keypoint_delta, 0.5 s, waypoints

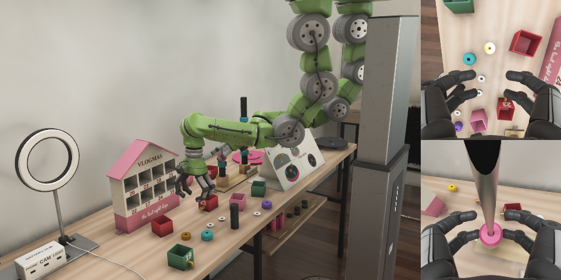R 10 523 1503, -70 63 33, 43 0 90, 42, tips 18 -29 131, 18 29 131, -18 26 130, -18 -26 130. L -81 553 1138, -6 99 -9, -82 0 58, 46, tips 18 31 131, 18 -31 130, -18 -31 131, -18 31 131. Base. Camera 674, -1 29 96, 100 4 0

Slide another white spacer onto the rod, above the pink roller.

R516476491496501492505502509t500495502i500505502m500508503r500493503 L540563503504500496497500502t500500499i500500500m500500499r500500500
